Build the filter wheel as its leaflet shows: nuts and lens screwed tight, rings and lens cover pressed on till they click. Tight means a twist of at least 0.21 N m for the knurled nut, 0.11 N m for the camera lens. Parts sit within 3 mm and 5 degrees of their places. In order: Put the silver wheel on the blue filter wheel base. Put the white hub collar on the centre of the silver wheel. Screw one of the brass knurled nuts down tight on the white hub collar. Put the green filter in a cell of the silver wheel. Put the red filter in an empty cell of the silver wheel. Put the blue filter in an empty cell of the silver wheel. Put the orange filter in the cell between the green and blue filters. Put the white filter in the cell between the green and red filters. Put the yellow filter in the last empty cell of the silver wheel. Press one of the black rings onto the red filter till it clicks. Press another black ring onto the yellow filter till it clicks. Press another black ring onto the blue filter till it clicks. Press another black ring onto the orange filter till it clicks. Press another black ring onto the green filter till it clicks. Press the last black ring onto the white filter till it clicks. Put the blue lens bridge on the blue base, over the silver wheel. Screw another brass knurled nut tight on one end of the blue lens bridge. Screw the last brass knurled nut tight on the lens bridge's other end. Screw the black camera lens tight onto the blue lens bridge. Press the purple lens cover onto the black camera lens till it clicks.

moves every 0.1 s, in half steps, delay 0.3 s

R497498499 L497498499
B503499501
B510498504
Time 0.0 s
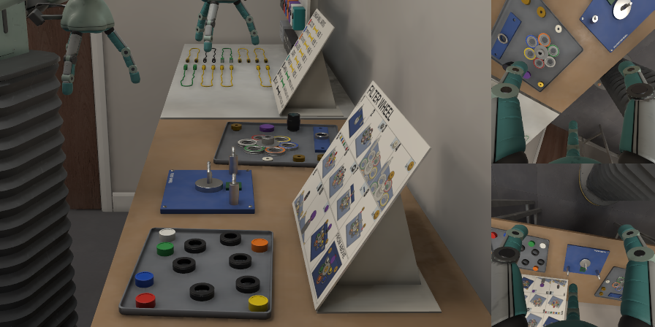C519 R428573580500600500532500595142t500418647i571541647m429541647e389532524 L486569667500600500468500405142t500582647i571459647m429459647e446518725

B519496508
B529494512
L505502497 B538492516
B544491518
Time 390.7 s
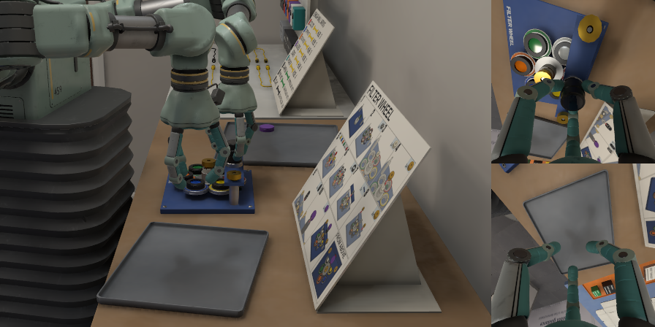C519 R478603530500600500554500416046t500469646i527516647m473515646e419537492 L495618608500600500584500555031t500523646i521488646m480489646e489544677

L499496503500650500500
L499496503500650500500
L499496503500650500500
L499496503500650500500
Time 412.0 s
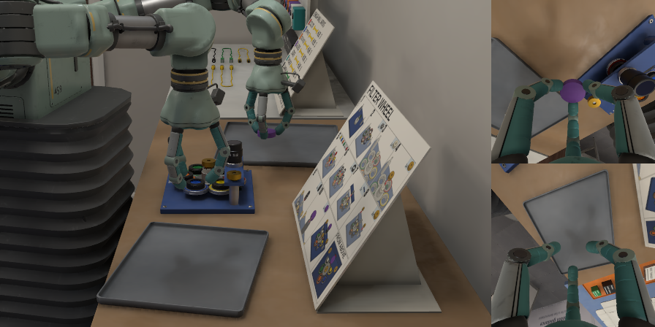C519 R478602530500600500554500416046t500469646i527516647m473515646e419537492 L510610624500600500475500403036t500525646i522487646m478487646e487541691

L441486447
L452490461
L466494476
hold
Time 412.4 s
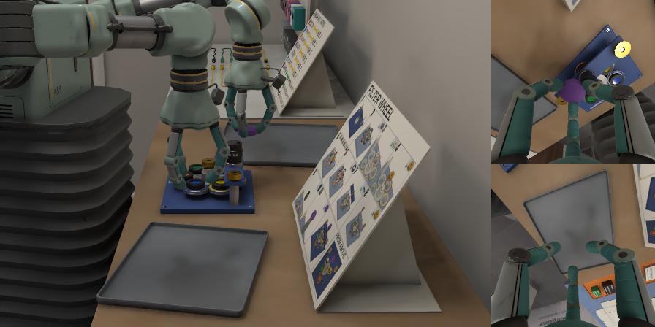C519 R478602529500600500554500416046t500469646i527516647m473515646e419537492 L499606610500600500475500403035t500525646i522487646m478487646e488538680

hold
hold
L497498504
hold
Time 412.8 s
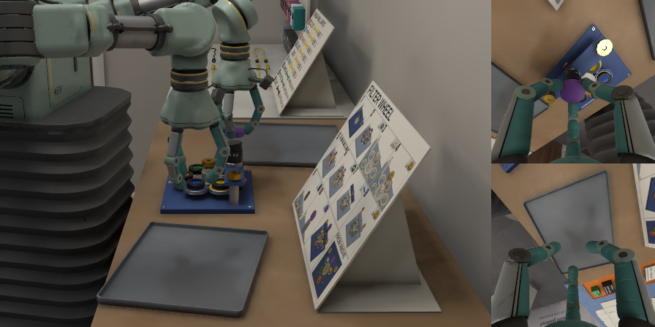C519 R478602530500600500554500416046t500469646i527516647m473515646e419537492 L495606607500600500475500403035t500525646i522487646m478487646e488537677

hold
L497506504
L496512506502500499500
L496518506
L496520506
L497518504
L497516504
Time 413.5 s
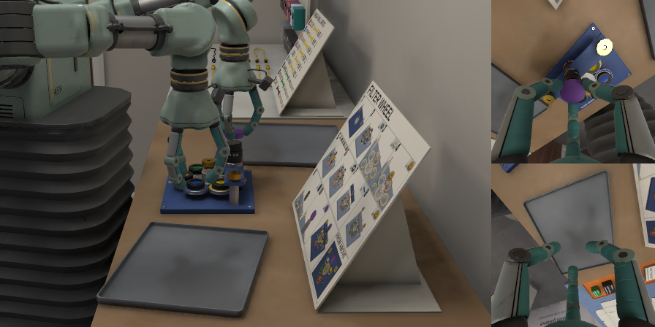C519 R478602530500600500554500416046t500469646i527516647m473515646e419537492 L495607608500600500475500403035t500525646i522487646m478487646e488538677

L499516503
L497516504
L497512504
hold
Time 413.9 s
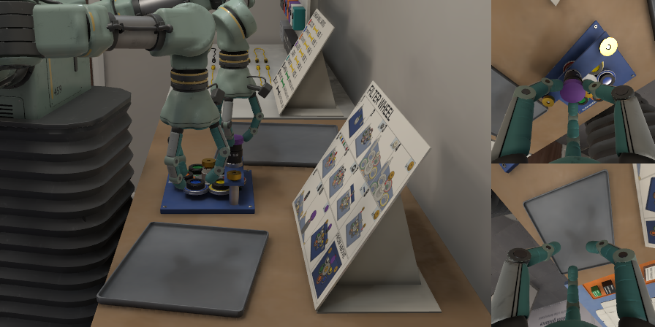C519 R478602530500600500554500416046t500469646i527516647m473515646e419537492 L495611608500600500475501403035t500525646i522487646m478487646e488540677

hold
L499498503
hold
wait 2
L499498503
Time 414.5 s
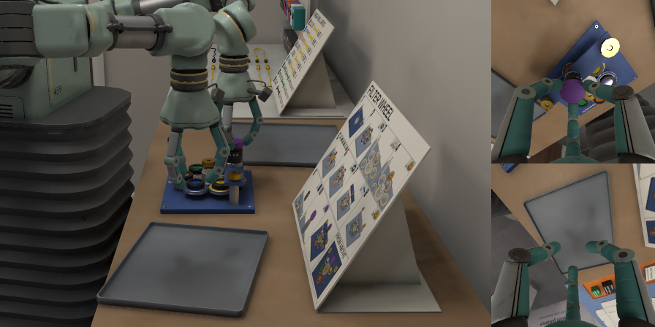C519 R478602530500600500554500416046t500469646i527516647m473515646e419537492 L495612608500600501475501403035t500525646i522487646m478487645e489541677

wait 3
Lm512507496
Lt500495498i493504498m506503498
Lt500501500i501500500m501500500
Lt500502500i502499500m499499500
Lt500503500i503499500m498499500
Lt500503500i503498500m497498500
Lt500503500i503498500
Lt500503500
Li502499500m498499500
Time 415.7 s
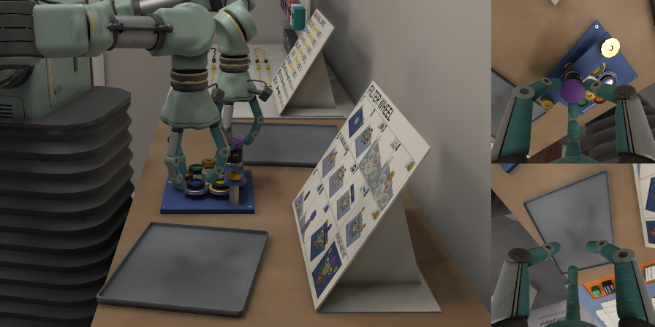C519 R478602530500600500554500416046t500469646i527516647m473515646e419537492 L495612608500600501475501403042t500529646i525486646m475486646e489541677

L496494502t500502500
L495488503
L497476504
L497462504i501500501
L499446498m499499501
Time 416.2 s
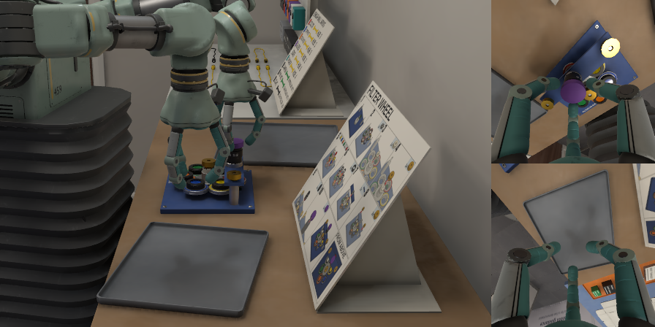C519 R478602530500600500554500416046t500469646i527516647m473515646e419537492 L495612608500600501475501403048t500532646i528484646m473484646e489541677

L499430494
L500418482
L503410470
L504414458
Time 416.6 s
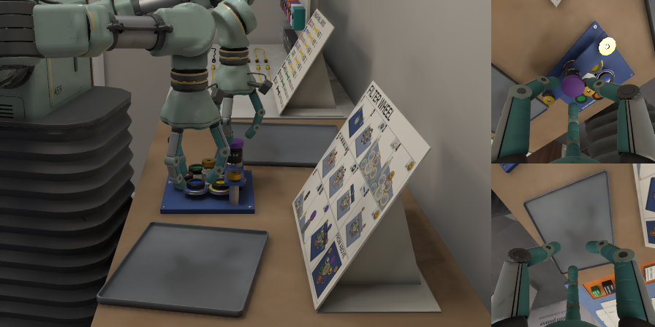C519 R478602530500600500554500416046t500469646i527516647m473515646e419537492 L495606608500600501475501403049t500532646i529484647m472484646e487536677

L506424453
L505440455
L504456462
L501474475
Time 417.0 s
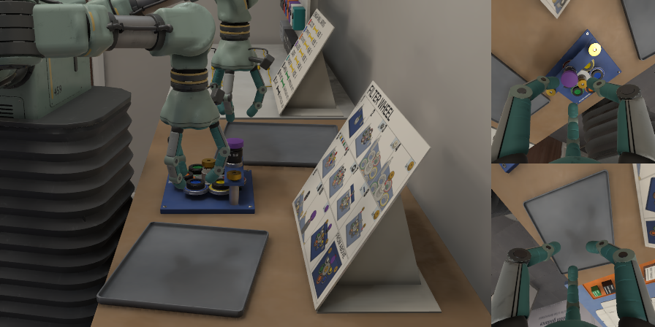C519 R478602530500600500554500416046t500469646i527516647m473515646e419537492 L496590601500600501475501403050t500532646i529484647m471483647e484528671

hold
hold
hold
L499496503
